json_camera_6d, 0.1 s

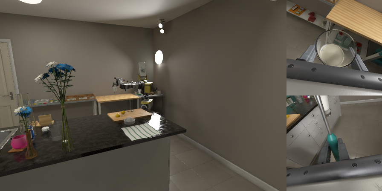R -346 -138 2900, -56 51 -65, -79 -10 60, 19. L -495 -164 2661, -51 46 72, 77 -13 63, 73. Base. Camera 608, -1 -98 -18
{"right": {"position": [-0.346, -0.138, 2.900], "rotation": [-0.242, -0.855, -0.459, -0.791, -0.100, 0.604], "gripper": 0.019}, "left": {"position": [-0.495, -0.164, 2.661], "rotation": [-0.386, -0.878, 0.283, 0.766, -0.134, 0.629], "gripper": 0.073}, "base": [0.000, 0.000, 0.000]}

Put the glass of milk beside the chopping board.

{"right": {"position": [-0.346, -0.138, 2.900], "rotation": [-0.241, -0.855, -0.459, -0.790, -0.101, 0.604], "gripper": 0.000}, "left": {"position": [-0.494, -0.166, 2.660], "rotation": [-0.385, -0.879, 0.281, 0.766, -0.135, 0.628], "gripper": 0.063}, "base": [0.064, 0.003, 0.095]}
